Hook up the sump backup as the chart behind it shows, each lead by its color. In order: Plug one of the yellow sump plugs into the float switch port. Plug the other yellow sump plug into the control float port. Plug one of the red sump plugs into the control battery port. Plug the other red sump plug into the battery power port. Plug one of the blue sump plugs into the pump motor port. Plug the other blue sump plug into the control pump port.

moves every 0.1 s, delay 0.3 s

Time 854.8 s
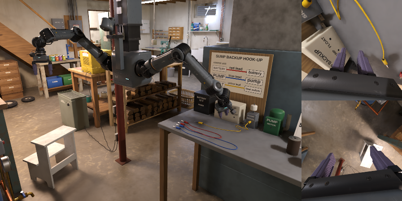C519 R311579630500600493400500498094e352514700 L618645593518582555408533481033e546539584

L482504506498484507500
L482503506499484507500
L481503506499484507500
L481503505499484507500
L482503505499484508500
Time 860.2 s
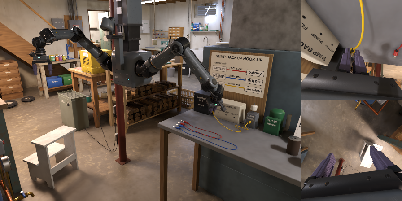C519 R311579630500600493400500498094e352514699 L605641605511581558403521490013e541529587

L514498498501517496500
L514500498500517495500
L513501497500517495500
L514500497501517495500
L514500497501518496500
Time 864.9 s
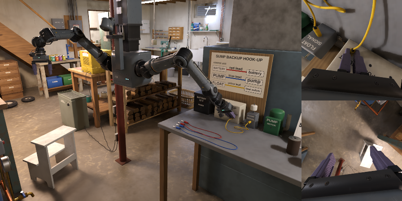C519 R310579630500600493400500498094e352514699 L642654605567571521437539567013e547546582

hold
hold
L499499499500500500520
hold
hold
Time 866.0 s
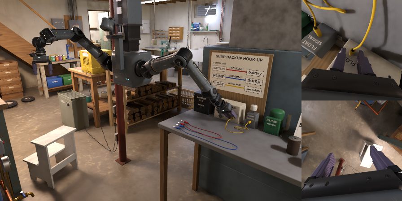C519 R311579630500600493400500498094e352514699 L642654605568570524437539566033e547546581

L481483494500498500500
L476482493500495501500
L473486495500490503500
L471490497500486504500
L469493498500484505500
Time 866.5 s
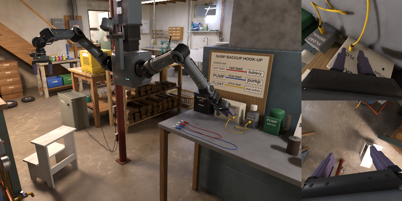C519 R311579630500600493400500498094e352514699 L633647603566570526434539564033e541538581

L469494498500483506500
L469494498500482506500
L468494497500482505500
L468496498500482505500
L470498500500482506500
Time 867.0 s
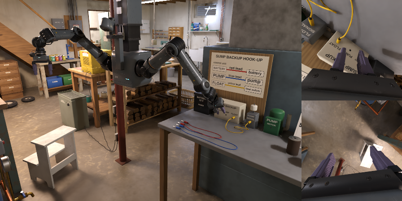C519 R311579630500600493400500498094e352514699 L616642602549575543415532541033e535530582

L472502501500482506500
L473505501500482505500
L473507502500483505500
L474508502500483506500
L474508502500482506500
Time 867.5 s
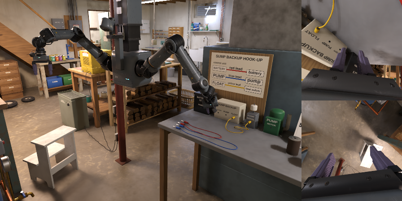C519 R311579630500600493400500498094e352514699 L600642602524579556403523509033e535527585

L474507502500482505500
L474506502500482505500
L474507502500482506500
L473507501500483506500
L473507501500483505500
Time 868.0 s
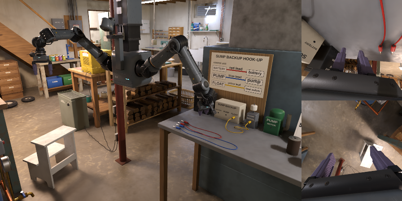C519 R311579630500600493400500498094e352514699 L585646604496580560404513476033e542527589

L474507501499482505500
L475506501499482505500
L475506500500483505500
L479505499500486505500
L486503500500491503500
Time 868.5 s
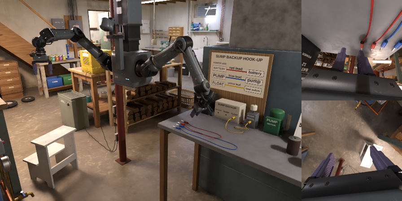C519 R311579630500600493400500498094e352514699 L570650605468579553417504445033e551528598

L492501500500495502500
hold
hold
hold
hold
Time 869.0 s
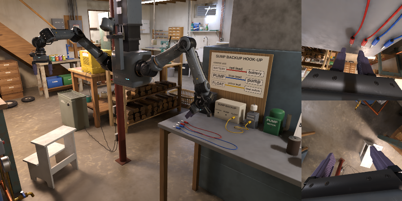C519 R311579630500600493400500498094e352514699 L563651605456576548426500432033e556529604

L499505502
L498510504
L496516506
L496520507
L496519506
L497516504
L499511502
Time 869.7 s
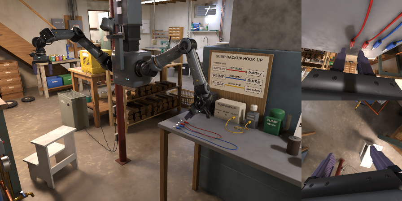C519 R311579630500600493400500498094e352514699 L562657607456576548426500432033e559534603

L500507501
hold
hold
hold
L500500500500500500467
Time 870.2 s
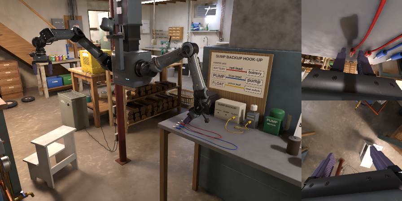C519 R311579630500600493400500498094e352514699 L561663609456576548426500432033e560538602

hold
hold
hold
hold
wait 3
L501496500
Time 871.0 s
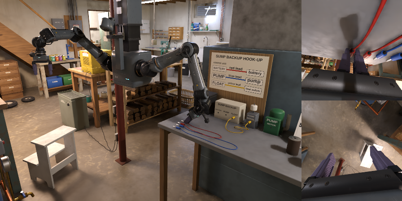C519 R311579630500600493400500498094e352514699 L561663609456576548426500432013e560537602

L502490501500503499500
L504482502500506499500
L507473504500510500500e486479500
L511472505500513500500
L514477506500516499500
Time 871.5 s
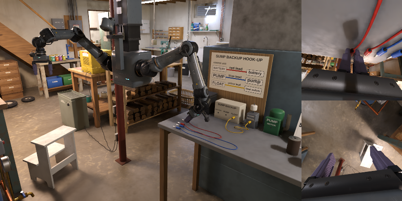C519 R311579630500600493400500498094e352514699 L562659609459577549423501436013e558534602

L515483506501517499500
L517488506501517499500
L518490507500518499500
L518490507500518499500
L518491506500518499500
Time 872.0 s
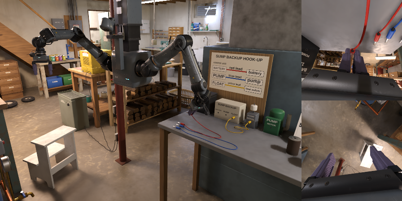C519 R311579630500600493400500498094e352514699 L570647612477577559408502461013e547525597

L518491506500518499500
L518490506500517498500
L518490505500517498500
L518491505500518499500
L518492506500518499500
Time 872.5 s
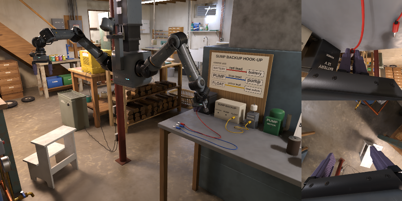C519 R311579630500600493400500498094e352514699 L580642615500578563400504495013e538522592

L518493505500518499500
L518496504500518499500
L518499505500517498500
L518501505500517498500
L518501504500518499500
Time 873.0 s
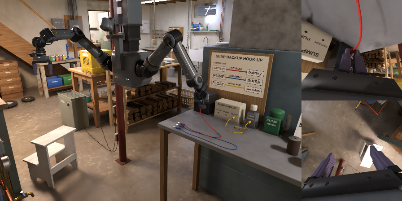C519 R311579630500600493400500498094e352514699 L590638618523577559405505530013e532519589

L518501504500518499500
L517501504500518499500
L516501504500517499500
L513501503500514499500
L510500502500509499500
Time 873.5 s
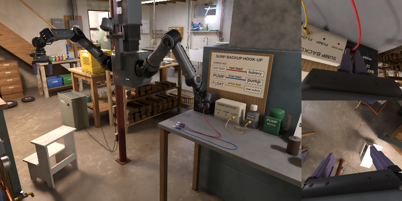C519 R311579630500600493400500498094e352514699 L601639620543577548420507560013e530520588

L506500501500505499500
hold
hold
hold
L502504499
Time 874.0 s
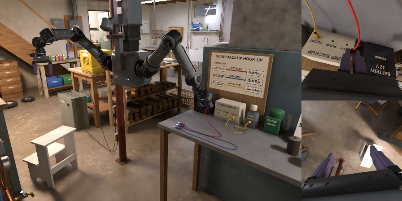C519 R311579630500600493400500498094e352514699 L605639620551576540431508572013e531521588

L504509499
L508516500
L511521500499501500500
L512523500
L512522500
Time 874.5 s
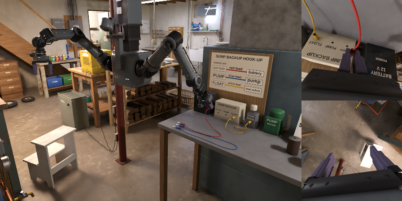C519 R311579630500600493400500498094e352514699 L607643620551576540431508572013e534524586

L511517502500500500500
L510511504
L509505506
L508501508
L508500508
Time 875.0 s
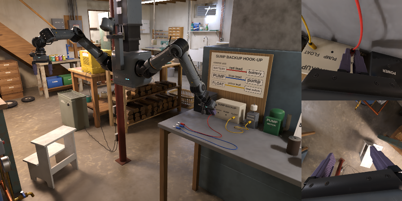C519 R311579630500600493400500498094e352514699 L614653621551576540431509572013e542534584

L508500508
L506500507
L504499505
hold
hold
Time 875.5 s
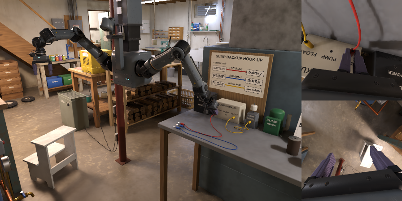C519 R310579630500600493400500498094e352514699 L617654624551576539431509572013e544536585

hold
L503499504
L506498507502500499500
L508497509
L511496512502499498500
L513497514
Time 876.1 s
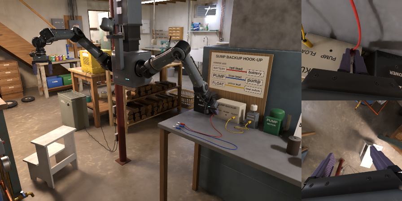C519 R310579630500600493400500498094e352514699 L619654625551577539431509572013e545536585

L514497514
L510497510502500498500
hold
hold
L503498503
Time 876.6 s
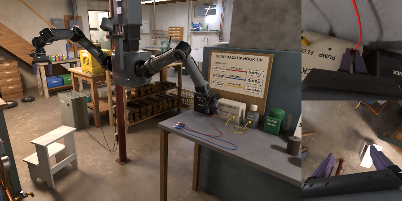C519 R310579630500600493400500498094e352514699 L621654627550577539431508572013e546538585

L499499499
L498499498
hold
hold
L499499499500500500516
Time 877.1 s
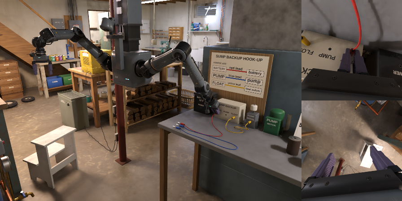C519 R311579630500600493400500498094e352514699 L621654628552576540431508572013e546538585

hold
hold
hold
hold
hold
L498498499
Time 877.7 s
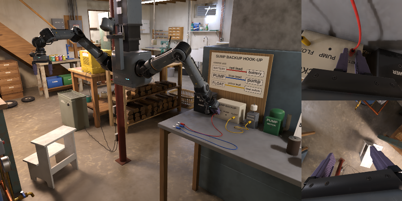C519 R311579630500600493400500498094e352514699 L620654627552575540431508572029e545538584

L496494497
L491489493500499500500
L486483489500498500500
L481481486500495500500
L478484486500490501500
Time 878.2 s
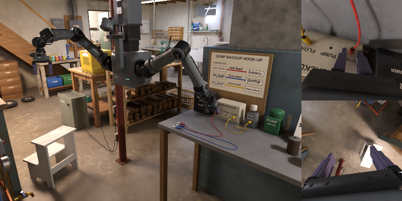C519 R311579630500600493400500498094e352514699 L618651626552575541431508572029e543535585

L476488487500486501500
L474491488500484501500
L474493488500482501500
L474494487500481501500
L474494487500482501500
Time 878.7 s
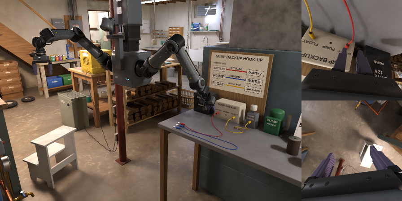C519 R311579630500600493400500498094e352514699 L605643619542576550418508557029e535525586

L474494487500482502500
L475498489500482502500
L477502490500482501500
L478504491500482501500
L479506491500482502500
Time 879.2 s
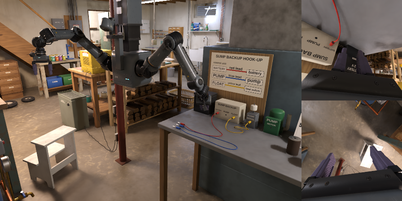C519 R311579630500600493400500498094e352514699 L590640612520577561403506525029e533522587

L480507492500482502500
L480507492499482501500
L479507492499482501500
L479507491500482501500
L480507491500482501500
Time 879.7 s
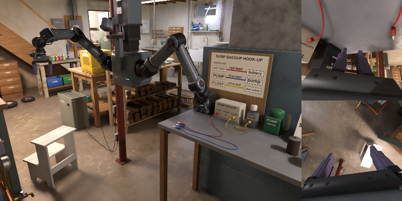C519 R311579630500600493400500498094e352514699 L578643607496577563401504489029e539524590

L480507491500482501500
L479506491500482502500
L479506490499482502500
L480507490499483501500
L481507491500483501500
